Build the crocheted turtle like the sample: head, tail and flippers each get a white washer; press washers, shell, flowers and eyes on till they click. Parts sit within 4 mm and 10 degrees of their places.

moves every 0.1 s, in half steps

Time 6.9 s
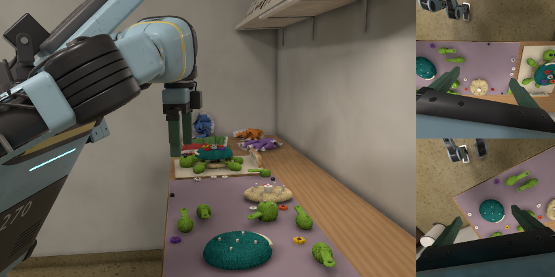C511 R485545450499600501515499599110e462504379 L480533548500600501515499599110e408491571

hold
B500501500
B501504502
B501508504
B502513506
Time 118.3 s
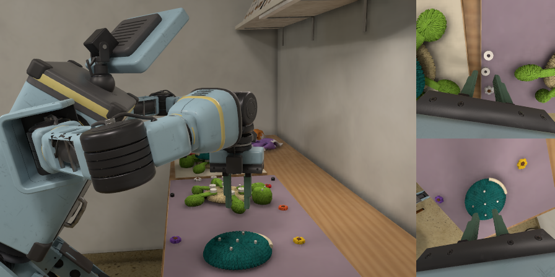C511 R514578450500600500597500477030e465533391 L503599596500600500486500401035e451541653

L498508501
R500500500 L497518499
L497528499
L497534499
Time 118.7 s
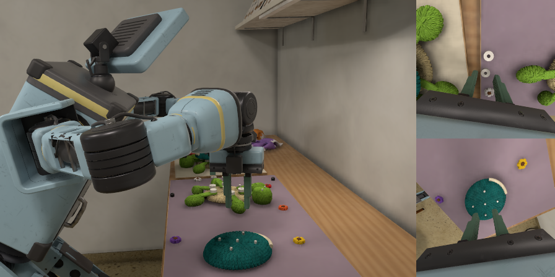C511 R514578450500600500597500476030e465533391 L502603595500600500486500401035e451542653

L500528500
L500518500500500500465
hold
hold
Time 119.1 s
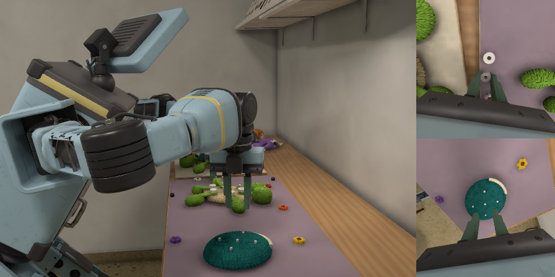C511 R514578450500600500597500476030e465533391 L502607595500600500485500401021e451544653

hold
L500498500
L500486500
L500468500e500480500
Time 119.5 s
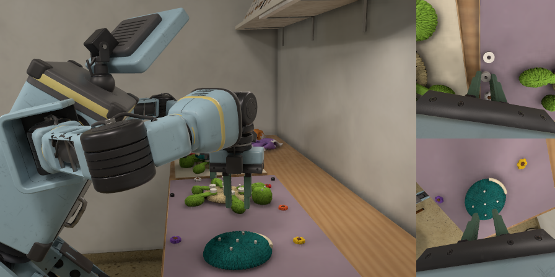C511 R514578450500600500597500476030e465533391 L502605595500600500486500401020e451544653

L500440496
L503420483
L509430444
L514452405e570474444
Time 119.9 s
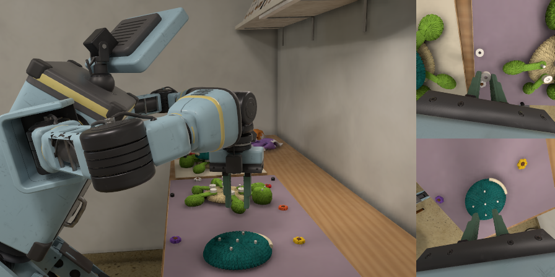C511 R513578450500600500597500476030e465533391 L503591587500600500486500401020e455538651

L519476383e583482426
Re497494499 L519492378e580490419
L516502386e569494420
L514504401
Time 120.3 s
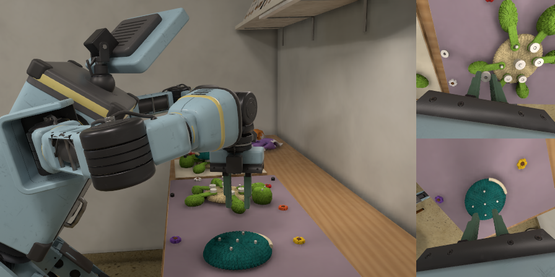C511 R514578450500600500597500476030e465532391 L507589562500600500486500401020e472534633

L510510432
L507510461
L503508483
L502502495
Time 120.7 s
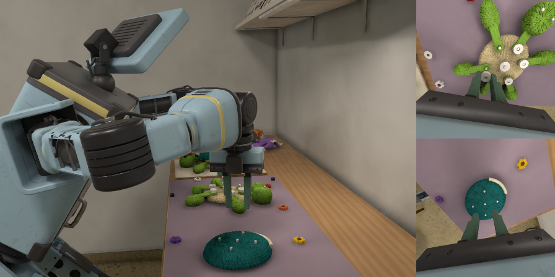C511 R514578450500600500597500476030e465532391 L508591554500600500486500401020e477535625

hold
hold
L503510501
L504522500
L504530500
